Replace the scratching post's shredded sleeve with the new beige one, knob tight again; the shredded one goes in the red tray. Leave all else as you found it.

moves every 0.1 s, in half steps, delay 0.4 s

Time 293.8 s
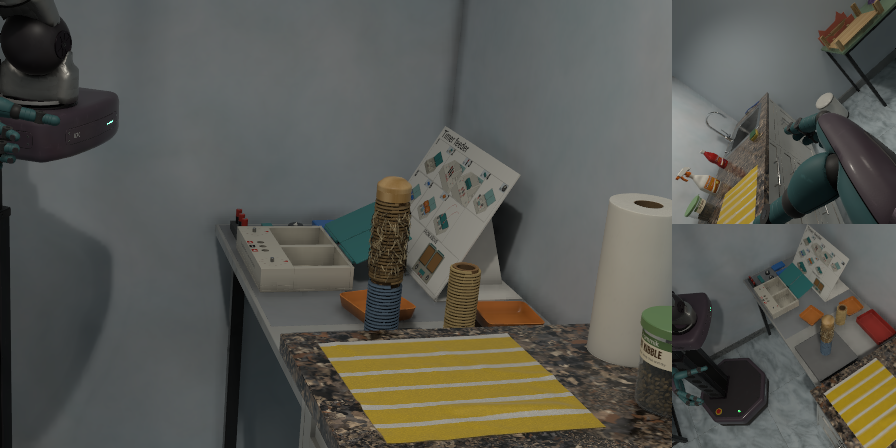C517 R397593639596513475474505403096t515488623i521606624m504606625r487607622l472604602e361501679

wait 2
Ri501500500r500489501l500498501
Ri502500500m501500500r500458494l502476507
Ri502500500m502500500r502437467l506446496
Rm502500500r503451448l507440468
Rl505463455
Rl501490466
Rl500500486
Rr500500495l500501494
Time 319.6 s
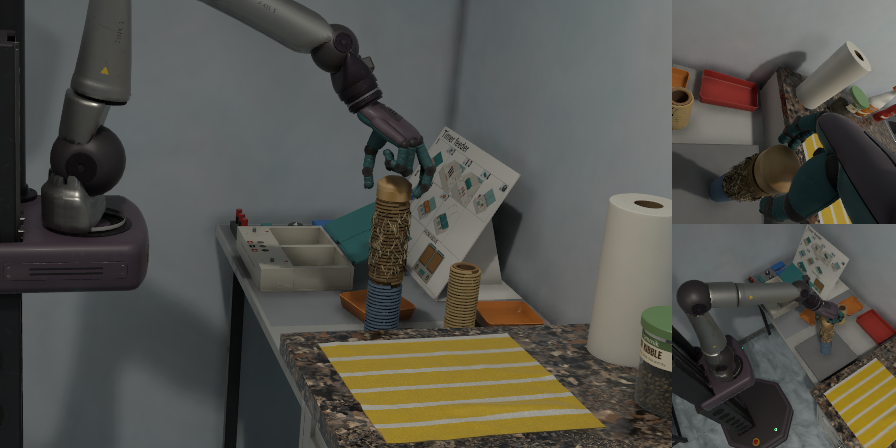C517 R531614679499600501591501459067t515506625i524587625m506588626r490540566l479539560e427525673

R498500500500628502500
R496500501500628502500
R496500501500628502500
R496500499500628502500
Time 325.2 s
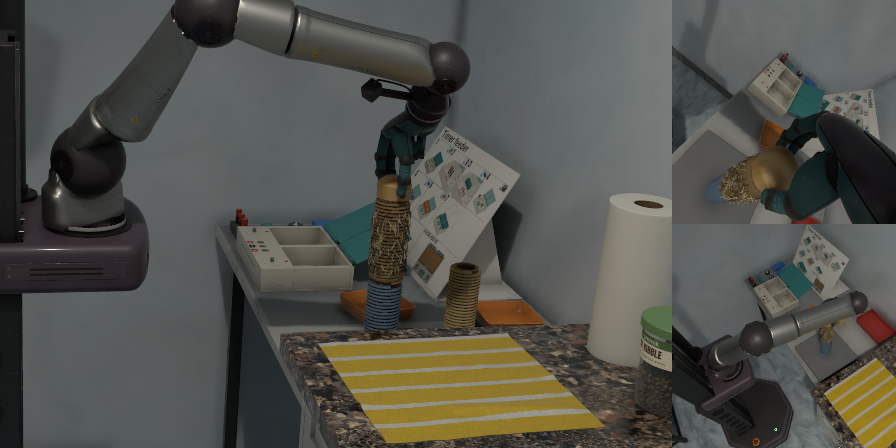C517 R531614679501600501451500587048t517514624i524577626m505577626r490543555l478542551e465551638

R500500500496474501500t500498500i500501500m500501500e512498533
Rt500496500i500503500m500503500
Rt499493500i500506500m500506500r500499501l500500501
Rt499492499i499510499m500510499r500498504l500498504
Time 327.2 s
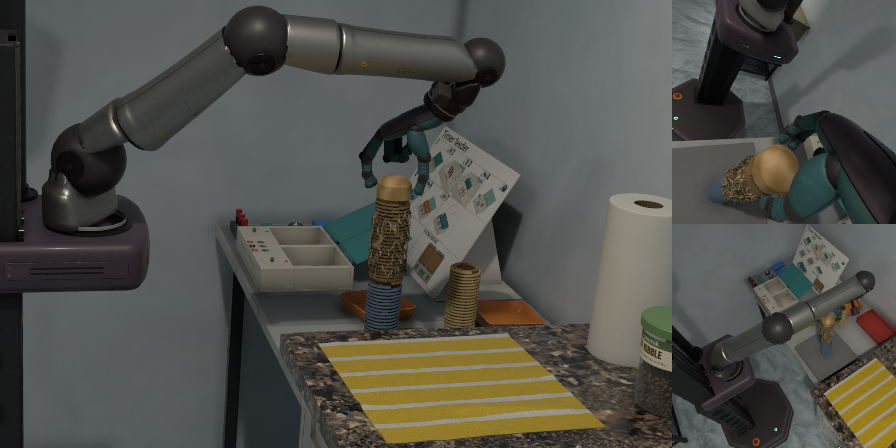C517 R531614679500600499408500539066t516506624i524588625m506587625r490540566l479539559e474556647

R498498500502630500500
R498498500502630500500
R498498500500630498500
R498498498500630498500
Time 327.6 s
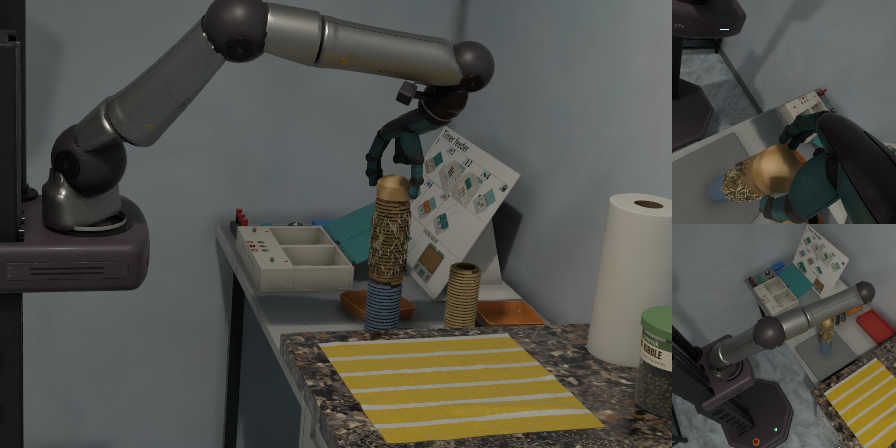C517 R531614679500600499441501581066t515506624i524588625m506587625r490540566l479539560e466550641

R498500498500630498500
R498498498500624498500
R498498498500616498500
R498498498500606498500
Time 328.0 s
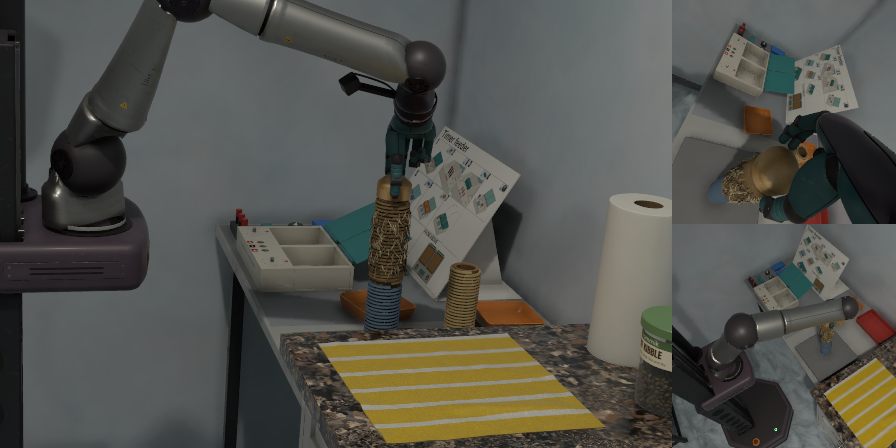C517 R532614679499600499525501597066t515506624i524587625m506587625r490540566l479539560e443534646

R498498498500592498500
R498498500499582496500
R498496500500574498500
R498496500500572498500
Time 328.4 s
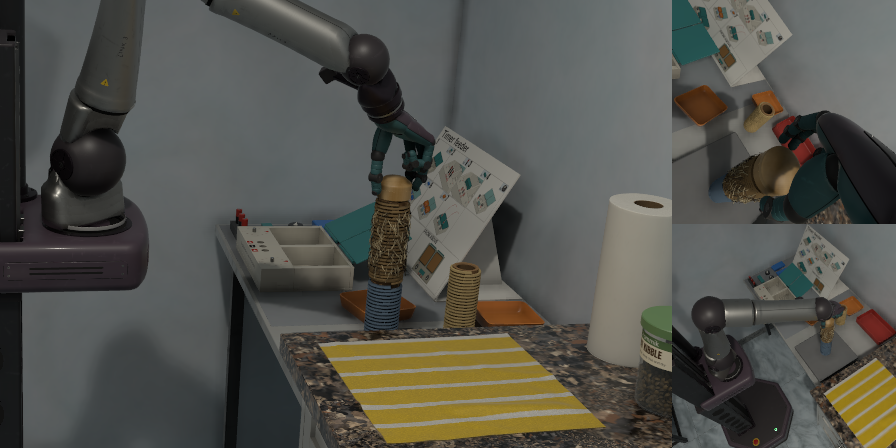C517 R532614679499600500579501561066t515506624i524587625m506587625r490540566l479539560e431527657

R498496498498572498500
R498498498498572498500
R500498498498578498500
R500498498498590498500
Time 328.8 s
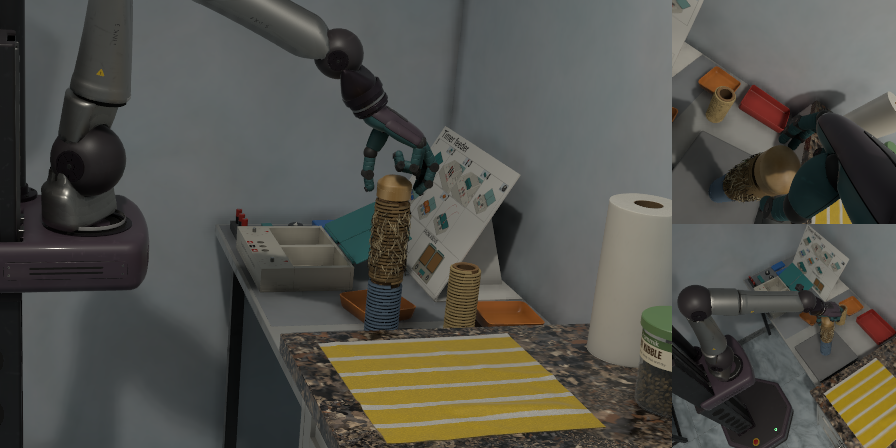C517 R531614679499600501600501506066t515506624i524587625m506587625r490540566l479539560e424525668

R500498498498602500500
R500498498498614500500
R500498498498622500500
R500500498498628500500
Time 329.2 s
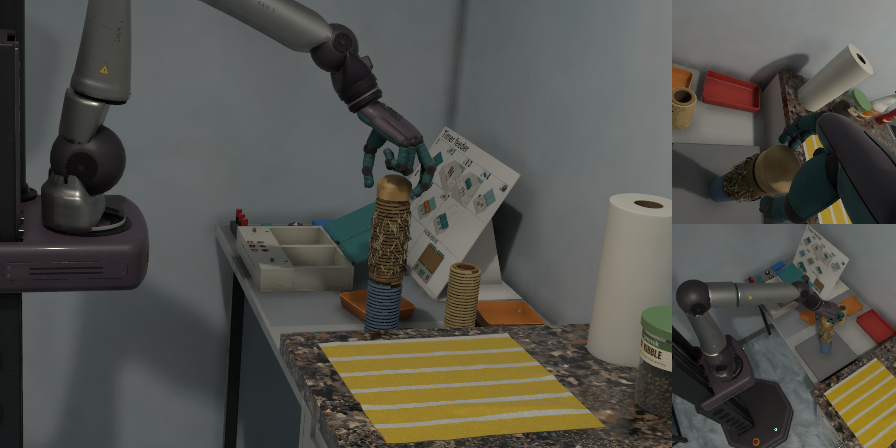C517 R531614679499600501592501461066t515506624i524587625m506587625r490540566l479539560e426525673

R498500500498628500500e601546543
R498500500500630500500
R496500499500628502500
R496500499500628502500
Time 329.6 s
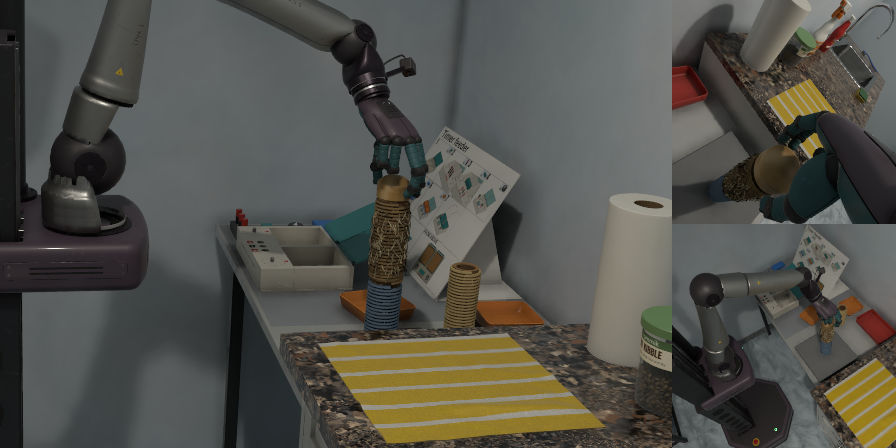C517 R532614679500600501554501416066t515506624i524587625m506587625r490540566l479539560e435527678

R496500499502626502500
R498500500502610502500
R498500498502586502500t500506500i500494500m500495500
R498500498503554504500t500513500i500487500m500488500
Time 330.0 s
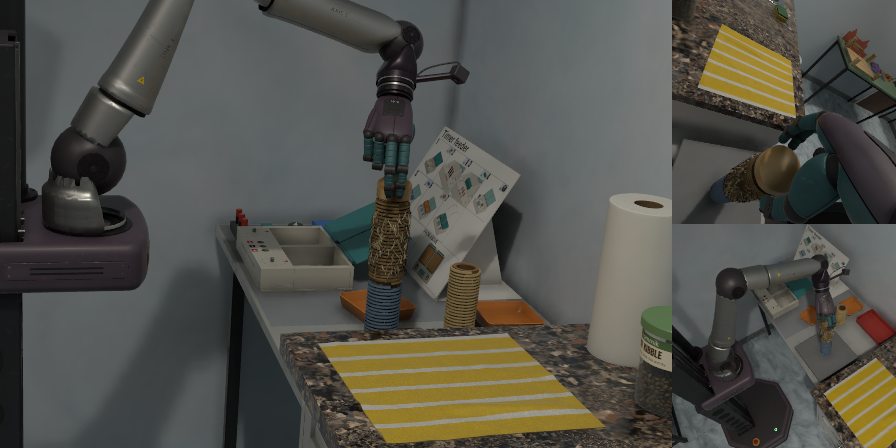C517 R532614679501600500478500402066t515506624i524587625m506587625r490540566l479539560e452536685

R498500498502530502500t500513500i500487500m500488500
Rt500501500i500499500m500499500
Rt501510499i499496500m500497499r500501498l500500498
Rt502521497i498491499m500492498r500500497
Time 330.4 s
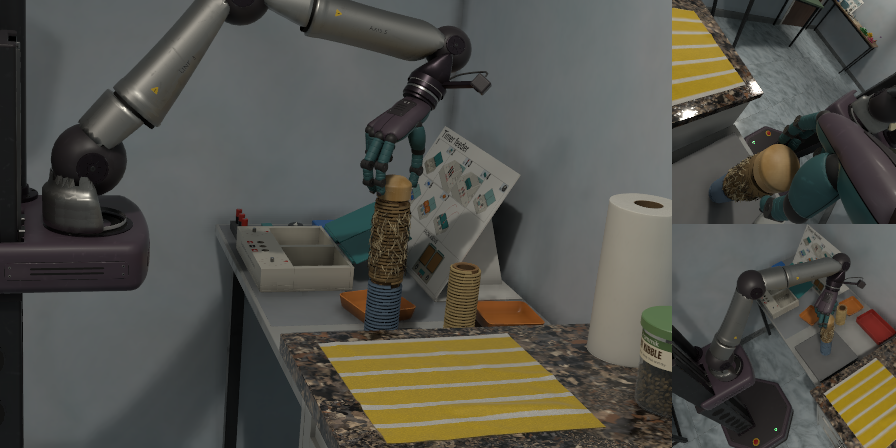C517 R532614679501600499422500438064t515508624i524586625m506586625r490540566l479539560e465545688

Rt502527494i498486498m499487497r500500497l501500497
R498500498500502500500r500500497
Rt502528493i498482497m500484496r500500497l501501497
Rr500500497
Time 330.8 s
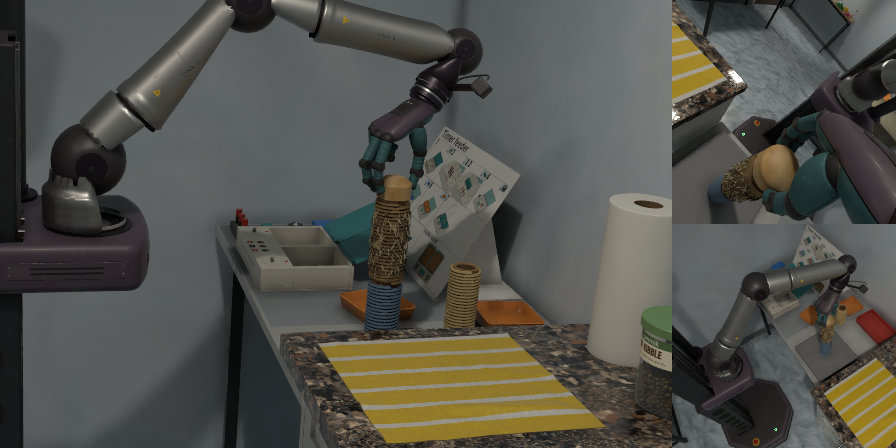C517 R532614679500600500414500449050t515515624i524580625m506580625r490540565l479539559e468547687

R498500498500494500500m500485496r500500497l500500498
R498500500502460500500r500500497l500500498e482484498
R498500500502418500500
R498500500500386500500r500501498l500501498
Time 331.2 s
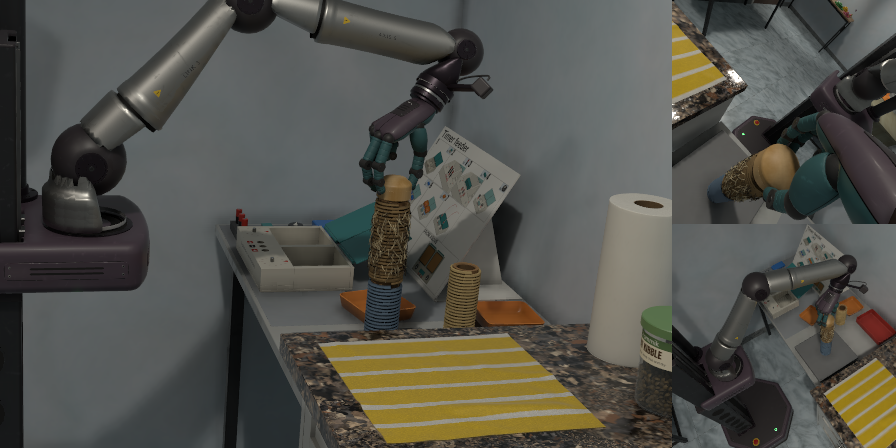C517 R532614679500600500414500450048t516516624i524579625m506579625r490540561l479540555e468547687

R498500500500374500500
R498500500498370500500
R498500500500370498500t501528493r499501499l500501499
R498500500500370498500
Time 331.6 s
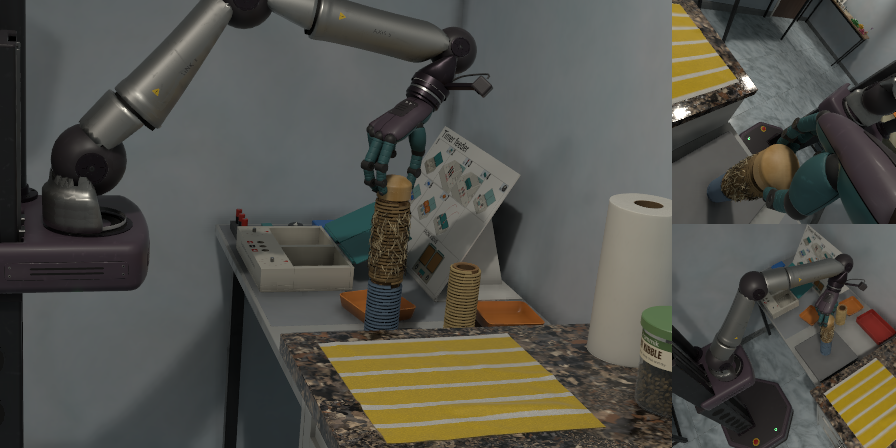C517 R532614679500600501426500433048t516516624i524579625m506579625r491540558l479540553e465544687

R498500498500370498500
R498500498500372500500r500502499
R496500499500374500500
R496500499500384498500
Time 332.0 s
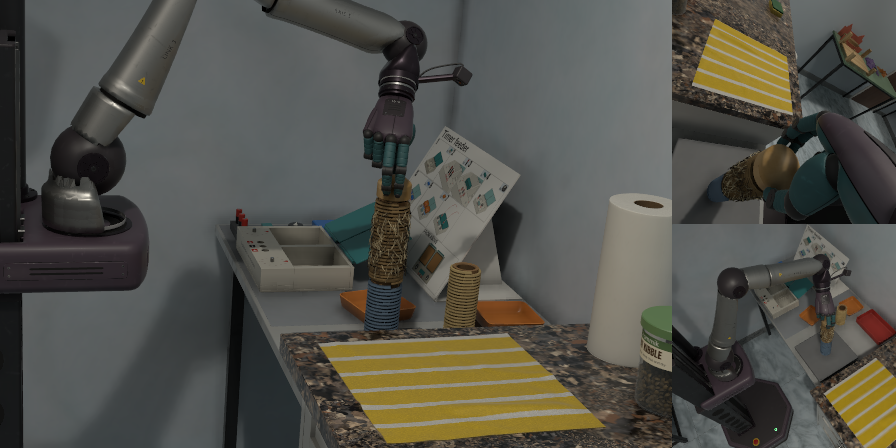C517 R531614679500600500494500400048t515516624i524579625m505579625r490541557l479541552e449534685

R496500501500396498500
R496500499500408498500
R498500498500418500500e478496469
R498500498502424500500
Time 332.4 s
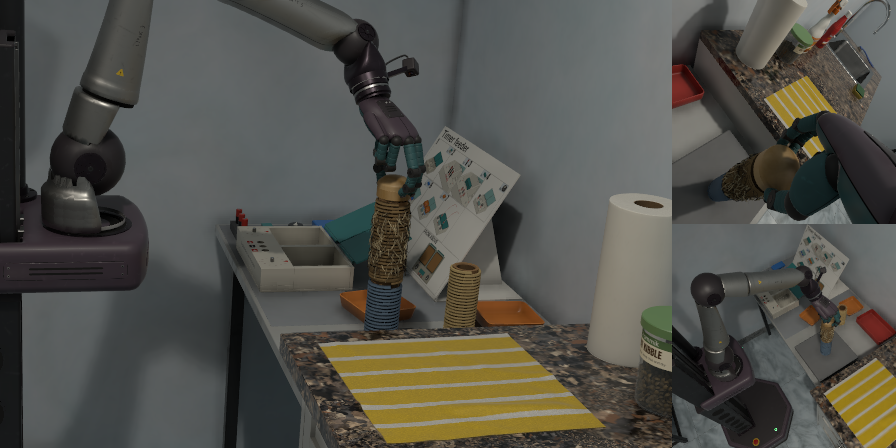C517 R531614679499600500574501432048t515516624i524579625m505579625r490543556l478542551e429526675

R498500498502428500500
R498500498502428500500
R498500498502426500500
R500500498502424500500
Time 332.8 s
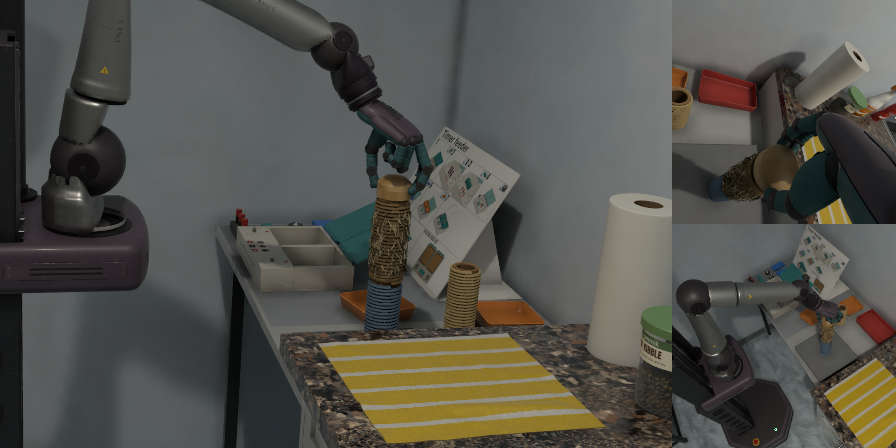C517 R531614679499600499598501482048t515516624i524579625m505579625r490543556l478542551e424525670

R500500498502418500500
R500500500502402500500
R500500500502386500500
R500500500502376500500
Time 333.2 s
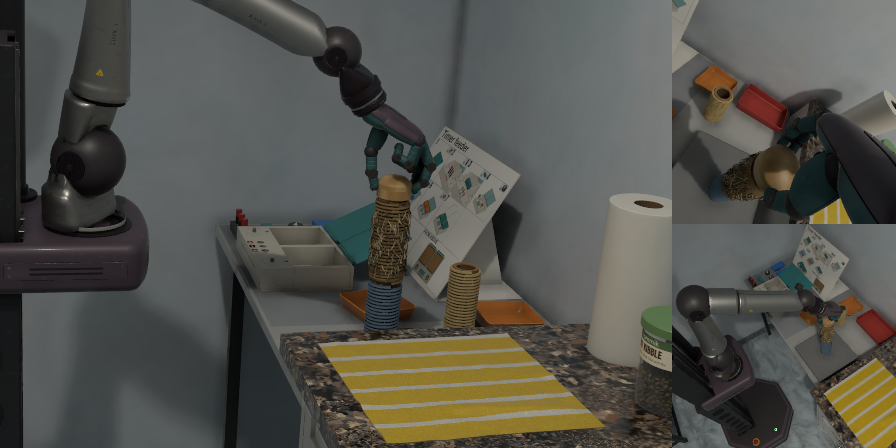C517 R531614678499600499596501527048t515516624i524579625m505579625r490543556l478542551e426525664

R500500500502372502500
R500500500502370502500
R500500500502370502500
R500500500502372502500
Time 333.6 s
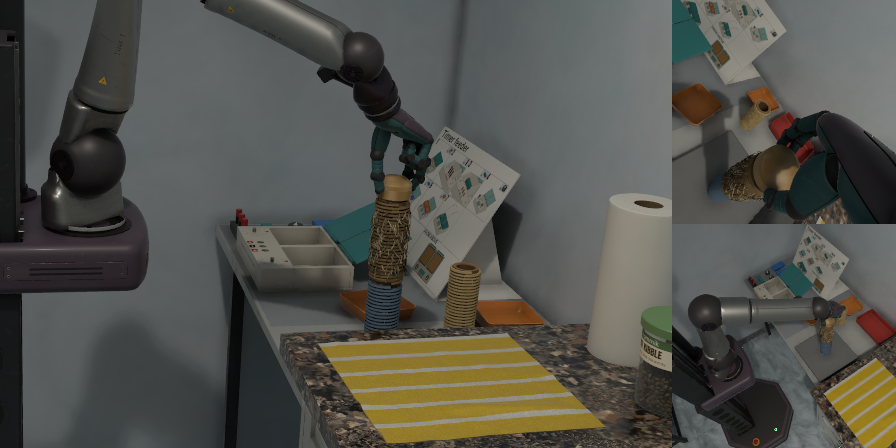C517 R531614678500600499571501571048t515516624i524579625m506578625r490543556l478542551e433528655

R500500500500372502500
R500500500500372502500t501530493i498485497m500488497
R500500500498376502500
R500500500498394502500
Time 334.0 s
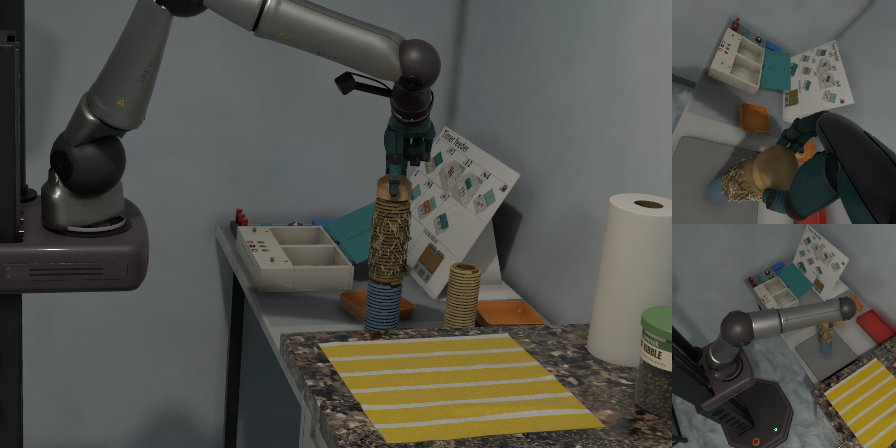C517 R531614678501600500500500600048t516515624i524578625m506578625r490543556l478542551e450539642

R500500500498420502500t500521496i499488499m501491498
R498500500498450502500t500506500i500496500m500497500
R498500500498474502500t500498500i500501500m500501500e515506522
R498500500498488500500t499496500i500503500m500503500
